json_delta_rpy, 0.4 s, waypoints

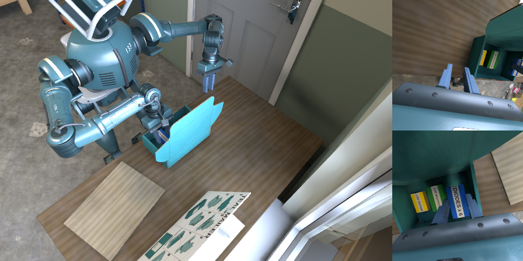R 436 -44 98, 28 -1 -96, -2 -100 0, 39. L 403 243 141, 26 -26 -93, -1 -96 27, 26. Base. Camera 899 -397 986, -37 43 -82, 71 70 5

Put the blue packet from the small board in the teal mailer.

{"right": {"position": {"x": 5.7, "y": 1.4, "z": -59.0}, "grip": 0.26}, "left": {"position": {"x": 0.0, "y": -0.3, "z": 0.1}}}
